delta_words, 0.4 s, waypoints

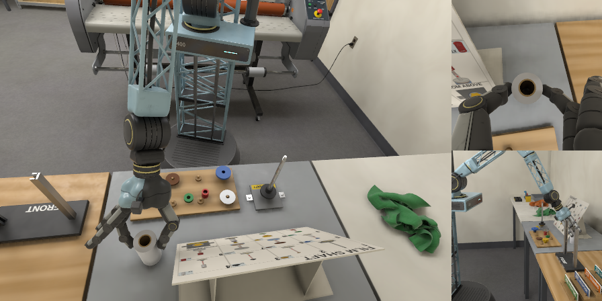R -135 595 199, 0 81 -59, -100 0 0, 51, tips 0 -38 176, 30 119 162, 0 36 178, -30 124 157. Base. Camera 701, 8 75 65, 99 -11 0

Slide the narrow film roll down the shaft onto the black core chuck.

R up 6 close 18t500519495i500492506m500471491r500488510 B500500500
